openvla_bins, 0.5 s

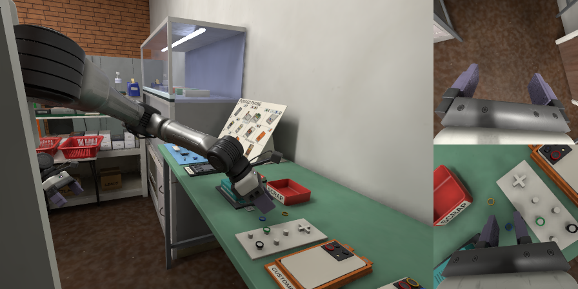R 132 156 609, 64 76 13, -11 26 -96, 30. L -605 215 944, 59 79 15, -5 22 -97, 94. Base. Camera 1208, 3 -96 -27

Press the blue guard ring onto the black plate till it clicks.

126 147 134 128 128 128 81 128 128 128 128 128 128 255 128 128 128
